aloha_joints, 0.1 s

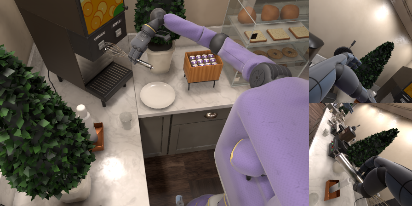R joints 19 73 7 77 111 -73 -68, 453 -558 1317, 39 8 -92, 59 74 32, 13, tips 17 25 105, 26 54 106, 7 54 106. L joints 31 28 -21 132 -140 53 -85, 453 82 1416, 19 -98 -11, -98 -18 -5, 83, tips 17 11 104, 26 -92 107, 7 -92 107. Torso joints 584. Camera 490 229 1996, -10 -62 -78, -99 15 1
[0.540, 0.491, -0.367, 2.297, -2.436, 0.930, -1.475, 1.00, 0.017, 0.011, 0.104, 0.026, -0.092, 0.107, 0.007, -0.092, 0.107, 0.333, 1.271, 0.122, 1.337, 1.939, -1.280, -1.190, 0.16, 0.017, 0.025, 0.105, 0.026, 0.054, 0.106, 0.007, 0.054, 0.106, 0.584]

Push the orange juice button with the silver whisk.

[0.541, 0.490, -0.368, 2.295, -2.436, 0.930, -1.475, 1.00, 0.017, 0.011, 0.104, 0.026, -0.092, 0.107, 0.007, -0.092, 0.107, 0.356, 1.269, 0.104, 1.326, 1.935, -1.283, -1.193, 0.00, 0.020, 0.053, 0.093, 0.026, 0.033, 0.095, 0.007, 0.042, 0.101, 0.584]
